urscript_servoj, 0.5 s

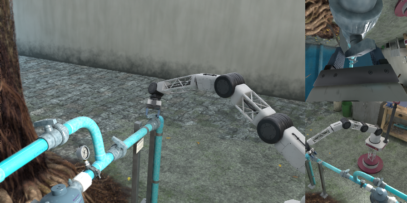R joints 27 63 -7 56 28 92 43, 1070 -438 878, -11 59 -80, -97 -24 -4, 68. Camera 339 1530 1742, 33 -88 -34, -93 -37 6
servoj([0.4737, 1.0983, -0.1156, 0.9839, 0.4965, 1.6052, 0.7422])
rq_move(69)

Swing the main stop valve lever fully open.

servoj([0.4411, 1.1452, -0.1204, 0.9050, 0.2994, 1.7759, 0.3485])
rq_move(95)
